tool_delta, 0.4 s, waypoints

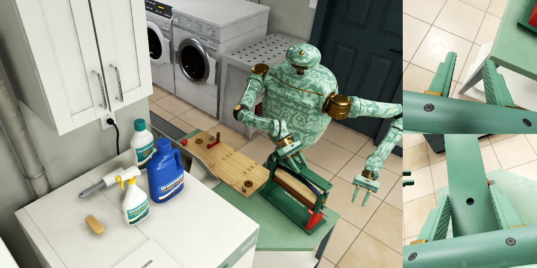R 461 1025 1078, 49 62 -62, -78 0 -62, 50. L 772 1226 1054, -42 64 -64, -84 -1 55, 35. Base. Camera 2098, 1 61 79, 100 -1 0

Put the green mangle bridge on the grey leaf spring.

R493500505500500500490 L500500500 B500500500
